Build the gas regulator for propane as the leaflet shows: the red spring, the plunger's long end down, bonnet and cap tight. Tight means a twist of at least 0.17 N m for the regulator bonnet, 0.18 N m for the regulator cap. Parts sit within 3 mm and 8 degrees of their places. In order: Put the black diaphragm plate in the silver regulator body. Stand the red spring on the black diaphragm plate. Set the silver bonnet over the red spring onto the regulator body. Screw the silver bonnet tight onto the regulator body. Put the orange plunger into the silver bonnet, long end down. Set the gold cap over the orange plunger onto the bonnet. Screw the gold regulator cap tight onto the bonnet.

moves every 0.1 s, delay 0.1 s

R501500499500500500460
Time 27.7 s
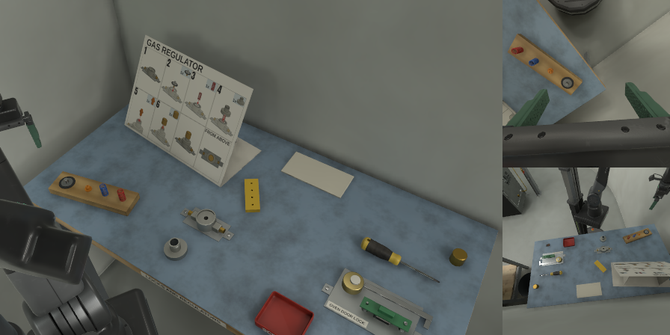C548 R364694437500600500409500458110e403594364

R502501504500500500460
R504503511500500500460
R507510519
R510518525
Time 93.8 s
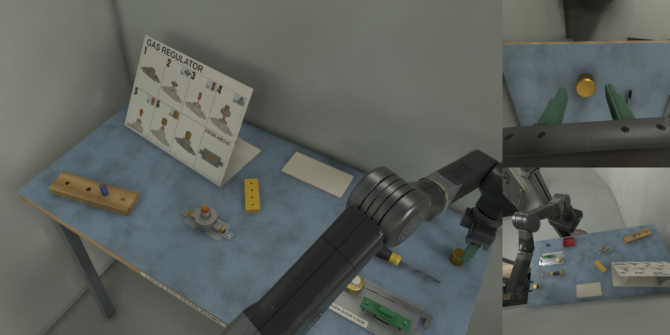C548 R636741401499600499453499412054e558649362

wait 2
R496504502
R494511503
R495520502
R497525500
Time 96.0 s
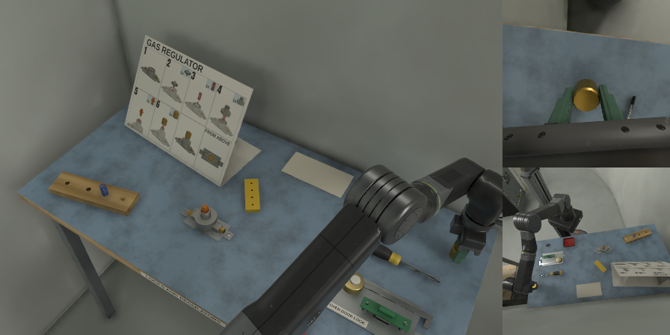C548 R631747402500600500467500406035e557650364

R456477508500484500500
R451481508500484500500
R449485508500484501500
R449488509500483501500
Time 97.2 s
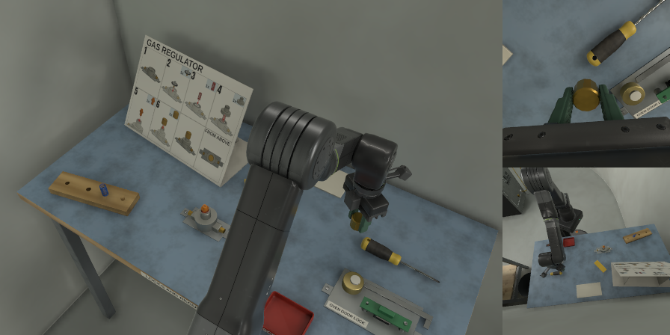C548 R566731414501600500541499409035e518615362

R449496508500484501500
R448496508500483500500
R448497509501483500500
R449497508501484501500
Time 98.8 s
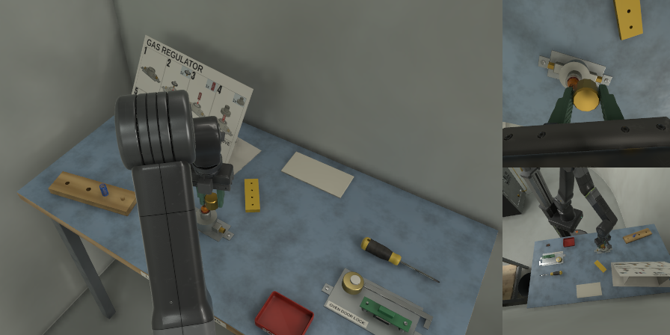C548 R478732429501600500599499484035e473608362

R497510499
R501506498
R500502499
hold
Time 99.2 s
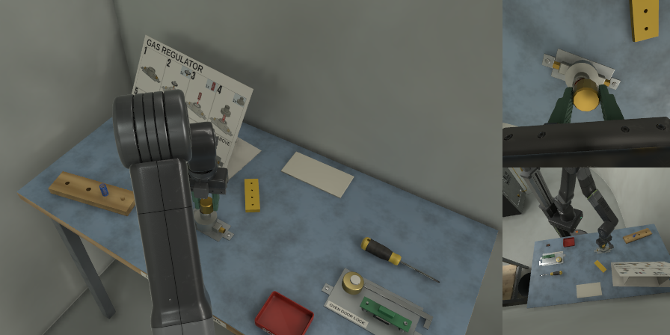C548 R476736429500600500599500487035e471610365

hold
hold
R498499500
R496499501
R495500502
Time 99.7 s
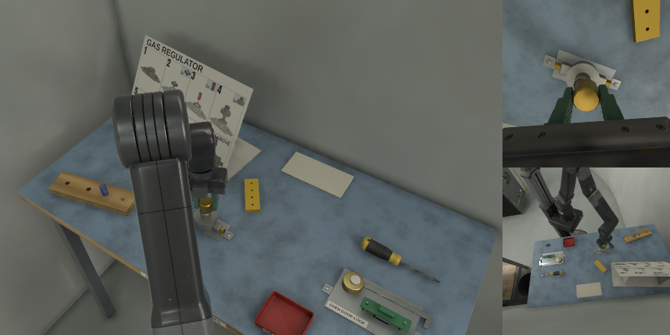C548 R475736429500600500599500487035e471610365

R497501501
R499503500
R500504499
R500504499
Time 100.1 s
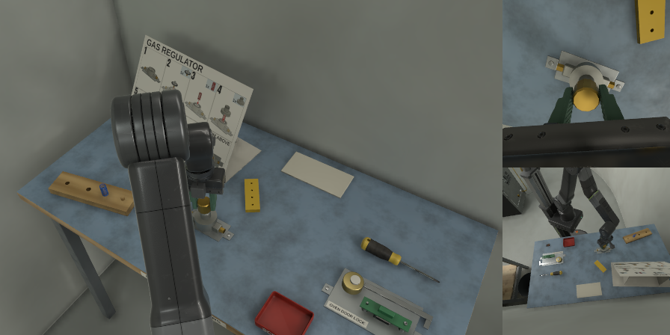C548 R474737430500600500599500487035e470611366

R500504499
R500503499
R500499499
hold
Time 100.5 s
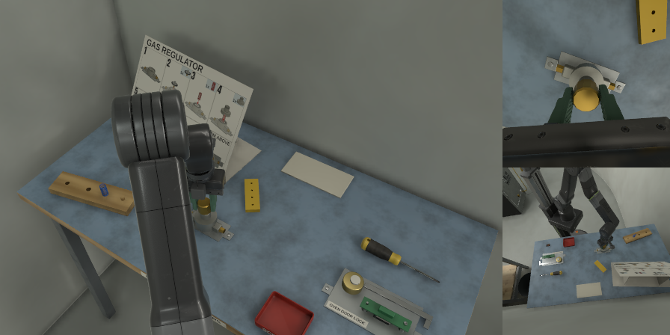C548 R474738430500600500599500487035e470612367

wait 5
R500499498
hold
R500500498
hold
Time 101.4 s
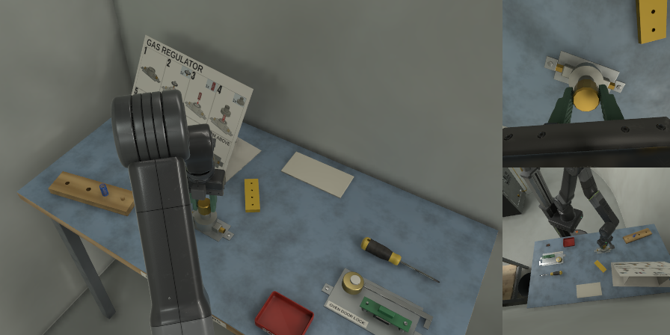C548 R474738430500600500599500487035e470612367

R500501499
R500502499
R500502499
R500502498
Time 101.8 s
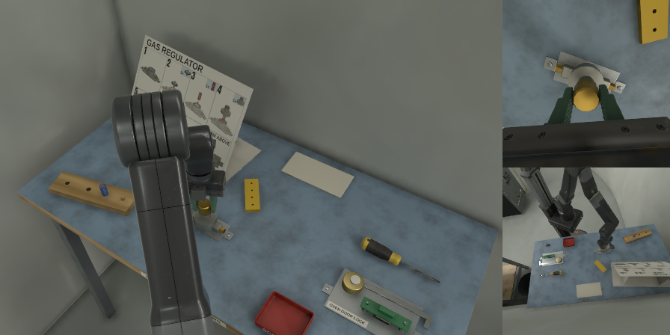C548 R474739430500600500599500487035e470612367

R500499499
hold
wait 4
R500499499500504500500
R500499499500523500500
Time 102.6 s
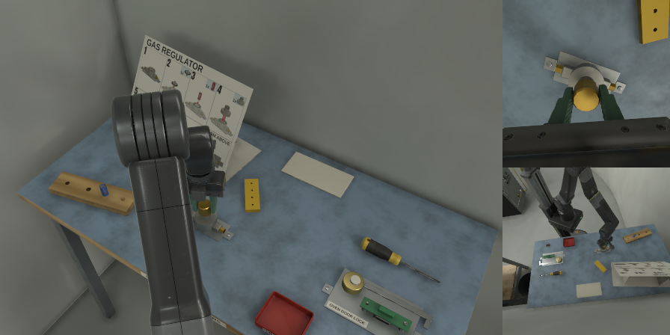C548 R474739430500600500599500487035e469612368

R500499499500543500500
R500499499500552499500
R500499499500553499500
R500499499500553499500
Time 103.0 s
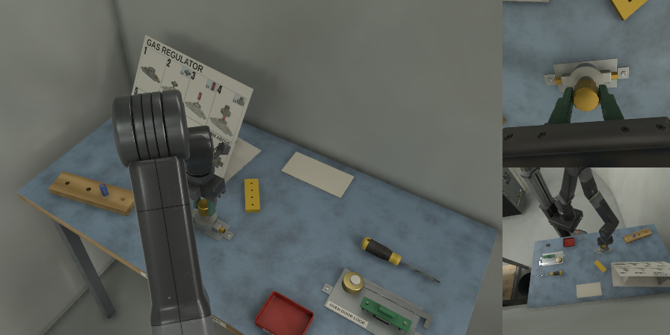C548 R474739430500600500578500437035e469612368

R500499498500553499500
R500499498500553499500
R500499498500554499500
R500499498500554499500
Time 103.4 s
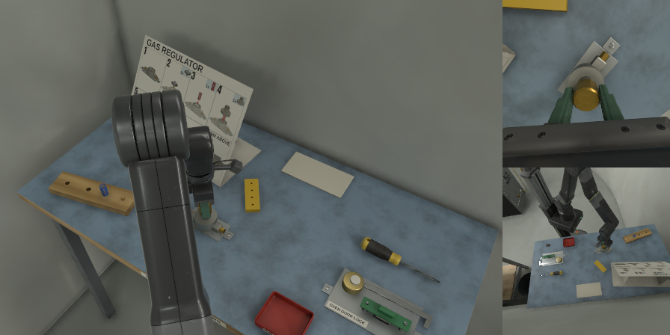C548 R474739430500600500508500400035e469612368

R500499498500554499500
R500499498500553500500
R500499498500553500500
R500499498500554500500
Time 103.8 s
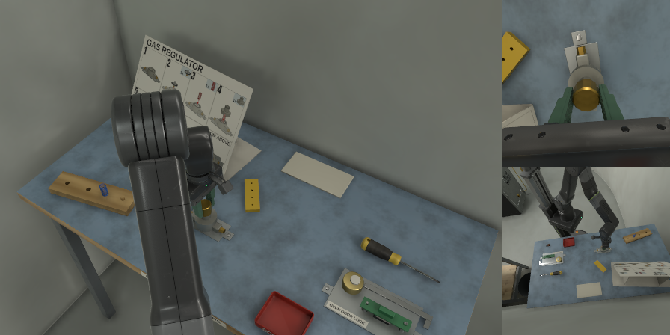C548 R474739430500600500432500426035e469612368

R500499498500554500500
R500499498500553499500
R500499498500553499500
R500499498500554499500
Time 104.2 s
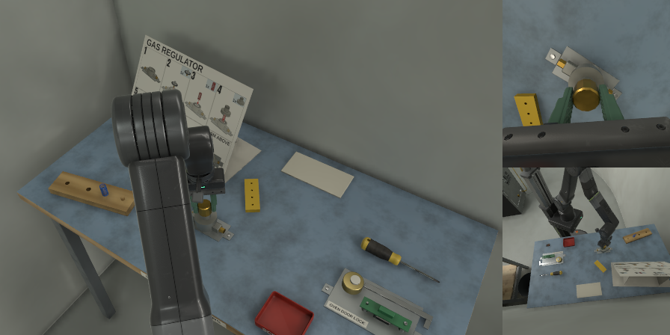C548 R474740430500600500400500499035e469612368

R500499498500554499500
R500499498500554499500
R500499498500554499500
R500499498500553499500
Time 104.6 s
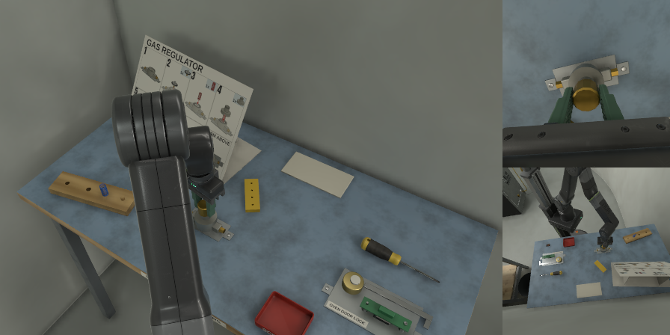C548 R474740430500600500432500573035e469612368

R500499498500553499500
R500499498500554499500
R500499498500554500500
R500499498500553500500
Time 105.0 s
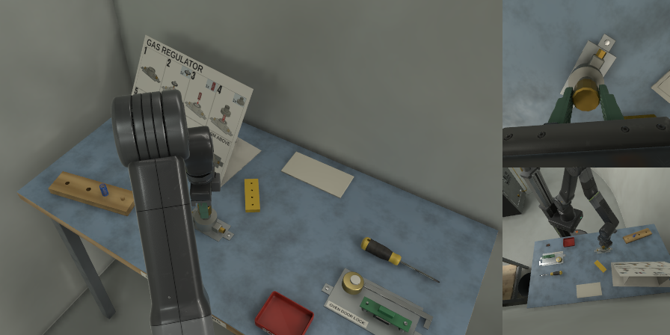C548 R474740430500600500507500600035e469612368

R500499498500553499500
R500499498500554499500
R500499499500550500500
R500499499500531500500
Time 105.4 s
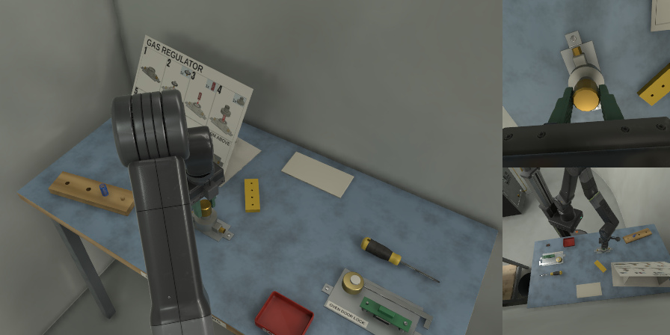C548 R474740430500600500571500571035e469612368

hold
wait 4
R501499498
hold
hold
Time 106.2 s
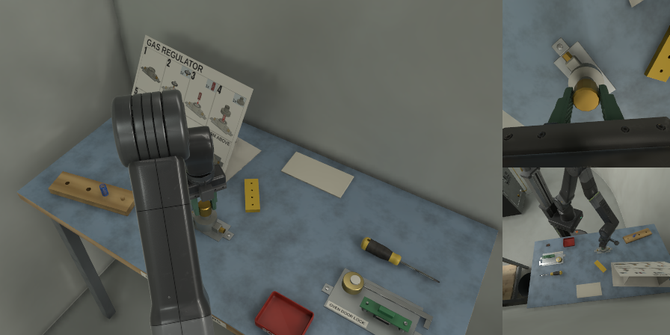C548 R474740430500600500592500540035e469612368

R500499499
hold
hold
hold
R500499499500500500511
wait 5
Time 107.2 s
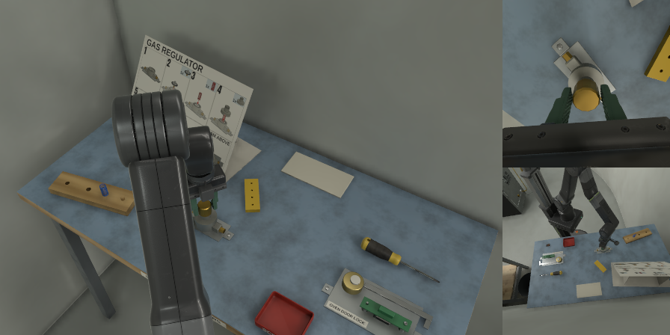C548 R474740430500600500592500540047e469612368

hold
hold
R500499499501478500500
R501499498501455500500
R501499498500447500500
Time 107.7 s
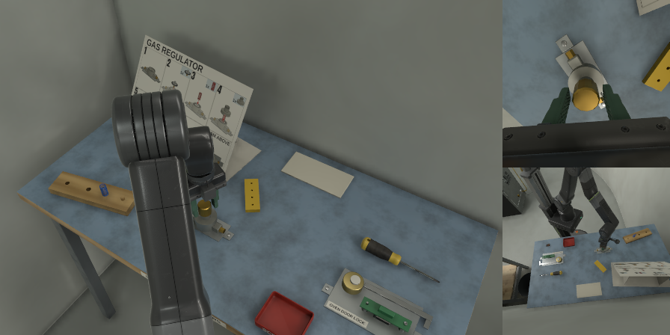C548 R474740430500600500580500560046e469612368

R500500499500446500500
R500500499500446500500
R500499499500446500500
R500499499500446500500
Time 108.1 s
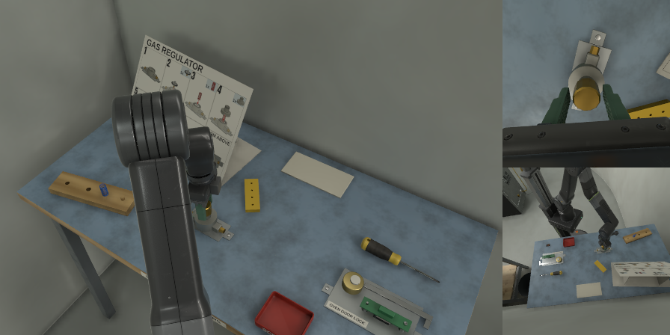C548 R474740430500600500510500599046e470612368

R500499499500446500500
R499500499499447500500
R499499499499447500500
R500499499500446501500
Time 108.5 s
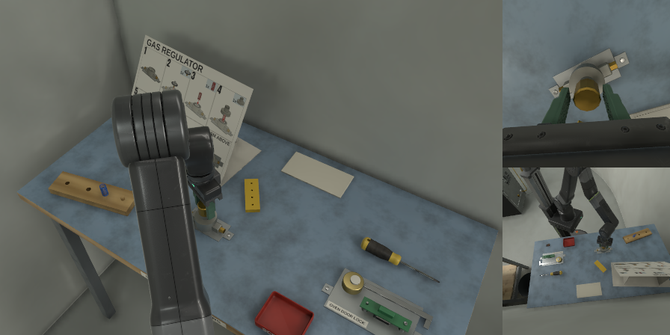C548 R474740430500600500434500575046e469612368

R500499499500446501500
R500499499500446500500
R500499499500446500500
R500500499500446500500
